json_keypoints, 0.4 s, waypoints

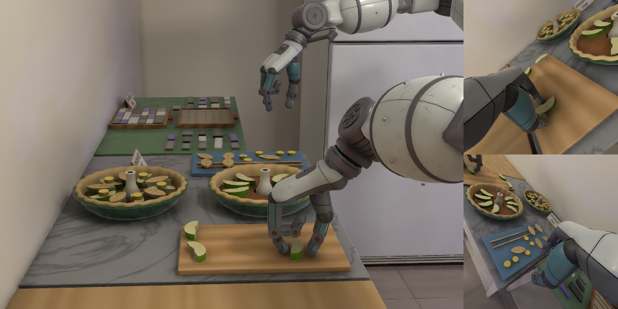R 595 -529 144, 0 0 -100, 87 49 0, 27, tips 21 25 153, 22 91 155, 9 55 93. L 649 114 33, -1 1 -100, -98 20 1, 16, tips 21 -32 153, 23 -83 155, 9 -54 93. Camera 825 1078 513, -6 -95 -30, -100 6 0
{"right": {"points": [595.5, -528.6, 263.8, 574.4, -540.1, 143.9, 615.4, -517.0, 143.7], "thumb": [21.3, 25.4, 153.2], "index": [21.7, 91.1, 154.8], "middle": [8.8, 54.6, 92.6]}, "left": {"points": [649.8, 112.8, 153.0, 631.5, 117.4, 33.1, 666.9, 110.2, 32.8], "thumb": [21.0, -32.1, 152.7], "index": [23.1, -83.0, 154.6], "middle": [8.9, -54.2, 92.5]}}

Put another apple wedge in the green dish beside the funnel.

{"right": {"points": [595.3, -528.6, 263.9, 574.3, -540.0, 144.0, 615.2, -517.0, 143.8], "thumb": [21.4, 25.5, 153.2], "index": [21.6, 90.9, 154.8], "middle": [8.8, 54.6, 92.7]}, "left": {"points": [649.5, 114.0, 152.3, 632.1, 117.5, 32.4, 665.5, 110.6, 32.2], "thumb": [21.0, -34.1, 152.7], "index": [22.7, -80.5, 154.6], "middle": [8.9, -54.5, 91.8]}}
